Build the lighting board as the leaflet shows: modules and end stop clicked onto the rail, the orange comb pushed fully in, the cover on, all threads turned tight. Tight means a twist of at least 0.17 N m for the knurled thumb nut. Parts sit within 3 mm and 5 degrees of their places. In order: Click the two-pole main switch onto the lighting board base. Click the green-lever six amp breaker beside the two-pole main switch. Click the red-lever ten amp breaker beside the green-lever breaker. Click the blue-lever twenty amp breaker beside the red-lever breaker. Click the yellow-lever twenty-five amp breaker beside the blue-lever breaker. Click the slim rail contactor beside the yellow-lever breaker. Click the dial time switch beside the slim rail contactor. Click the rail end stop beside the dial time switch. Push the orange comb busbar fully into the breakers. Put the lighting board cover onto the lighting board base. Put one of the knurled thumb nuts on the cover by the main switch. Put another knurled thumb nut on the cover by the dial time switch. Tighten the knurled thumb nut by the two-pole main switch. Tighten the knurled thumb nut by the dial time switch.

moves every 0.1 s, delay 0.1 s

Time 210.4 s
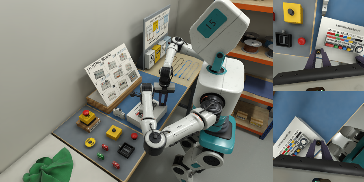C539 R541713468500600500600500494022e568635538 L511712429500600500546500589022e515654355

L500499500500552500500
L500499501500552500500
L500499501500551500500
L500499501500552500500e500496498
L500499500501552500500
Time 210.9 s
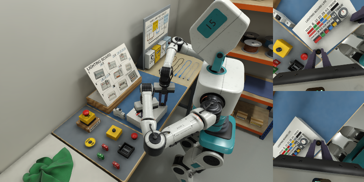C539 R541713468500600500600500494022e568635538 L511712429500600500599500513022e515654355

L500499500501553499500
L501499500500550500500
L501499500500532500500
L501499500500513500500
hold
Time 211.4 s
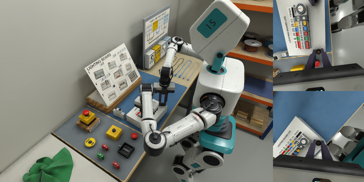C539 R541713468500600500600500494022e568635537 L510712429500600500582500443022e516654355

hold
L501499500499514500500
L501499500500524500500
L501499500500519500500
hold
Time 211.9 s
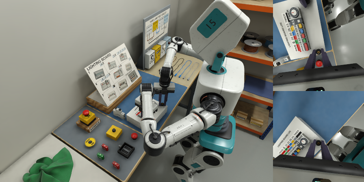C539 R541713468500600500600500494022e568635537 L511712429500600500572500430023e515655355

hold
R500499500500500500511
R500499500500496500500
R500499500500481500500
R500499500500466500500
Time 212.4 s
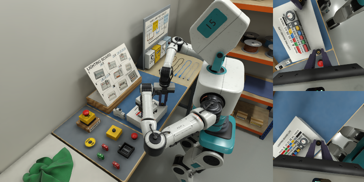C539 R541713468500600500600500497022e568635537 L510712429500600500567500426023e515655355

R500499500500458500500
R501500501500456500500
R501501500500456500500
R501500500500459500500
R500500500500474500500
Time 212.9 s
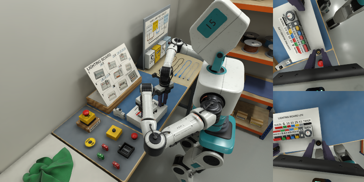C539 R541712468500600500570500571033e567638538 L510712429500600500567500426023e515655355

R500500500
hold
R501500500500500500500
hold
R500500500
hold
R500500500500497500500
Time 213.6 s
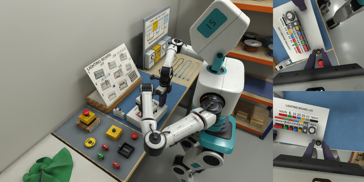C539 R541712468500600500558500581033e567639538 L510712429500600500567500426023e515655355

R501500500500481500500
R500500500500465500500
R500500500500458500500
R500499500500456500500
R501499500500456500500
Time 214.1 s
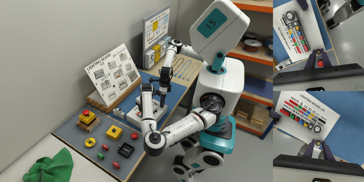C539 R541712468500600500510500599033e567641538 L511712429499600500567500426023e515655355

R501500500500459500500
R500500500500475500500
R500500500500491500500
hold
hold
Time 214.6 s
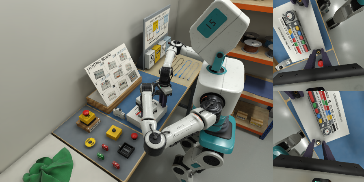C539 R541712468500600500463500593033e567642538 L511712429500600500567500426023e515655355

hold
hold
hold
R500501500
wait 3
L501500500500500499510
R500499500500497500500 L501500500500504499500
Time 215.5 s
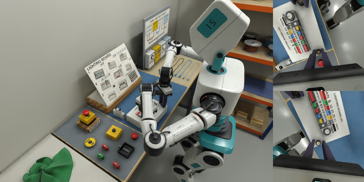C539 R541713468500600500463500593033e567642538 L511712429500600500567500426023e515655355

R500499500500479500500 L501500500500523500500
R500500500500460500500 L501500500500544500500
R501500500500451500500 L501500500500554500500
R501500500500450500500 L500499500500556500500e500496499
R500500500500450500500 L499499500500555500500
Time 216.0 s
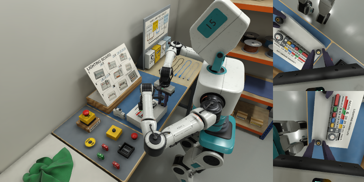C539 R541712468500600500413500549033e567643539 L511712429500600500498500400033e515654355

R500500500500450500500 L499500500500551500484
R500500500500450500500 L500500500500532500500
R500500500500450500500 L500500500500512500500
R500500500500449500500
R500500500500449500500
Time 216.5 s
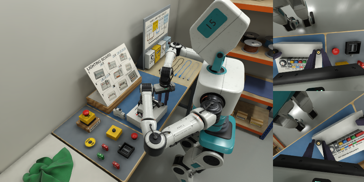C539 R541713468500600500410500457033e567645539 L511712429500600500451500413023e515654355

R500500500500450500500
R500500500500450500500
R500500500500450500500
R500500500500450500500
R500500500500450500500
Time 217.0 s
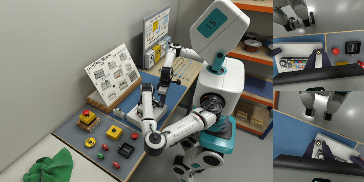C539 R541712468500600500473500404033e567647539 L511712429500600500451500413023e515654355

R500500500501450500500
R500500500501450500500
R500500500500453500467
R500500500500471500500
R500500500500493500500
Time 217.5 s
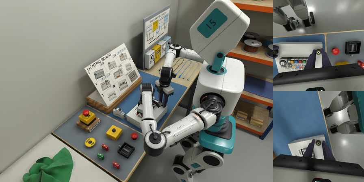C539 R541712468500600500558500418033e567648539 L511712429500600500451500413023e515654355

R500500500500520500500
R500500500500542500500
R500500500500551500500e500493499
R500500500500552500500
R500500500500552500500
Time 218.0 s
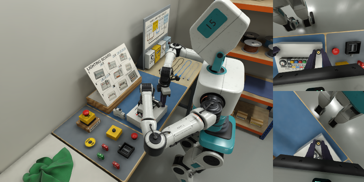C539 R541713468500600500504500400023e567647539 L511712429500600500451500413023e515655355

R500500500500552500500
R500500500500552500500
R500500500500552500500
R500500500500552500500
R500500500500552500500
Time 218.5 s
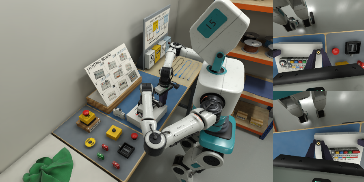C539 R541713468500600500414500450023e567645539 L511712429500600500451500413023e515655355

R500500500500552500500
R500500500500552500500
R500500500500552500500
R500500500500552500500
R500500500500553500500
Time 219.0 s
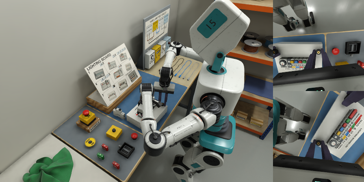C539 R541713468500600500410500543023e567643538 L511712429500600500451500413023e515655355

R500500500500550500500
R500500500500532500500
hold
R500500500500503500500
hold
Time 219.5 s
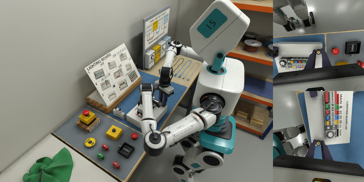C539 R541713468500600500439500579024e567642538 L511712429500600500451500413023e515655355

hold
R500500500500521500500
R500500500500538500500
R501500500500528500500
R501500500500510500500
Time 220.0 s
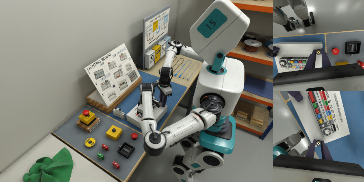C539 R541713468500600500468500595023e567642538 L511712429500600500451500413023e515655355

R500500500500503500500
hold
R500500501500505500500
R500500501500522500500
R500500500500537500500
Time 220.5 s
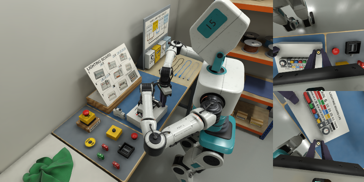C539 R541713468500600500483500599022e567642538 L511712429500600500451500413023e515655355

R500500500500528500500
R500500500500512500500
hold
hold
R500500500500503500528 L500500500500500500527
hold
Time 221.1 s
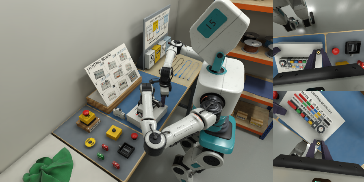C539 R541713468500600500506500600022e567641538 L511712429500600500451500413023e515655355

hold
hold
hold
hold
R500498500 L500498500500499500500
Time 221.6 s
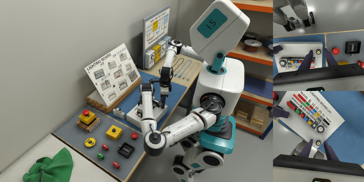C539 R541713468500600500508500600050e567641538 L511712429500600500451500413050e515655355

R500489501500499500500 L500489500500498500500
R500479501500497501500 L499480499500496501500
R502474504499494506500 L495475495502494504500
R504473507498492510500 L490474490505491507500
R505476510497492513500 L487477487506489509500
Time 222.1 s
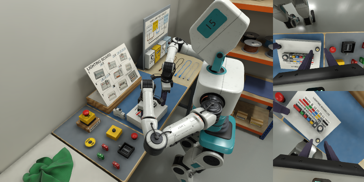C539 R542704469494600499502501600050e569637540 L509703428496600502457500410050e516652354

R505479510497492515500 L485480486507489510500
R505480511497492515500 L485483487507490509500
R505480510497492514500 L486485488506491508500
R505482510497492513500 L489488491504493507500
R505484509498493512500 L492492494503495505500
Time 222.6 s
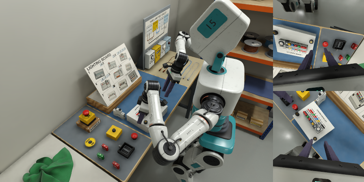C539 R544692475468594490485506599050e580632554 L502693421478597512475506403050e524649342

R504487507498495509500e519496515 L496496497
R502491504499496506500 L499499498500499501500
R501495502499498503500
hold
R500500500500500500500
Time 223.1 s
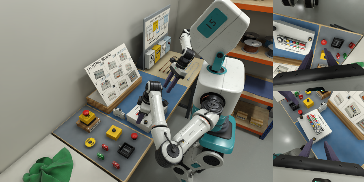C539 R546686478457589484477506597050e590631562 L500691420474596513478507403050e527649339

hold
hold
hold
hold
hold
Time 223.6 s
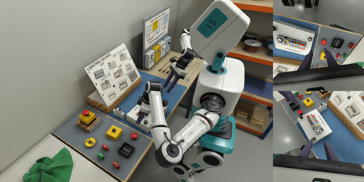C539 R546687478457589484477506597050e589631562 L500692420474596513478507403050e527649339

hold
hold
hold
hold
hold
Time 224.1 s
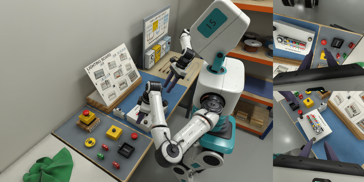C539 R546687478457589484477506597050e589631562 L500692420474596513478507403050e527649339

done
